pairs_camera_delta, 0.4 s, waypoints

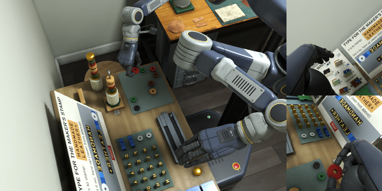R -32 -101 1277, 24 62 75, -46 75 -47, 16, tips 17 25 107, 17 67 108, 6 45 65, -10 43 57, -22 41 52. L 152 150 805, -25 55 79, 95 -1 31, 96, tips 15 12 123, 21 -106 124, 4 -106 125, -13 -107 122, -28 -104 102. Base. Camera 2022, 0 -53 -85

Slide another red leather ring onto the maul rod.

R: position x=-85 y=-9 z=-98 rotation rx=-0.3 ry=+4.2 rz=+7.0 grip=-15 thumb thumb_x=+0 thumb_y=+2 thumb_z=-2 index index_x=+1 index_y=-5 index_z=-2 middle middle_x=+0 middle_y=+0 middle_z=+0 ring ring_x=+0 ring_y=+0 ring_z=+0 little little_x=+1 little_y=-1 little_z=+0 | L: position x=+0 y=+0 z=+0 | base forward=+0 left=+0 turn_left=+0.0
